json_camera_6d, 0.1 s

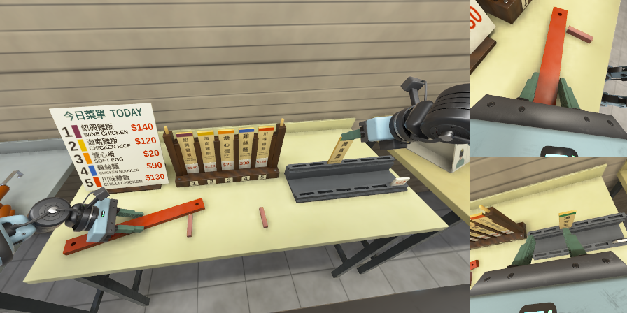R 334 -57 489, -9 4 100, 99 -9 9, 56. L -305 207 567, 66 33 68, 36 65 -67, 39. Base. Head -7 44. Camera 1364, 0 -72 -69
{"right": {"position": [0.334, -0.057, 0.489], "rotation": [-0.091, -0.995, 0.033, 0.992, -0.087, 0.089], "gripper": 0.056}, "left": {"position": [-0.305, 0.207, 0.567], "rotation": [0.662, -0.681, -0.314, 0.358, 0.655, -0.666], "gripper": 0.039}, "base": [0.000, 0.000, 0.000], "head": [-0.114, 0.768]}

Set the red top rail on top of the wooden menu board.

{"right": {"position": [0.344, -0.057, 0.488], "rotation": [-0.089, -0.995, 0.034, 0.993, -0.086, 0.086], "gripper": 0.056}, "left": {"position": [-0.305, 0.207, 0.567], "rotation": [0.663, -0.681, -0.311, 0.359, 0.654, -0.666], "gripper": 0.029}, "base": [0.000, 0.000, 0.000], "head": [-0.114, 0.768]}
